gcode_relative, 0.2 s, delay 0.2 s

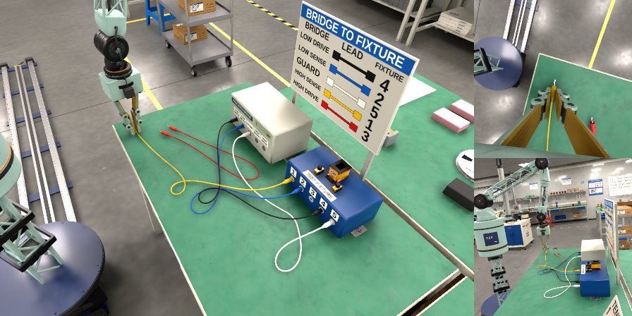R 248 479 25, 0 0 -100, 40 92 0, 12. Base. Camera 1057 -214 841, -32 63 -71, 89 46 1

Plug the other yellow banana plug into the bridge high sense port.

G91 G1 X0.4 Y0.2 Z14.4 A0.0 B0.1 C-0.2 S0.0
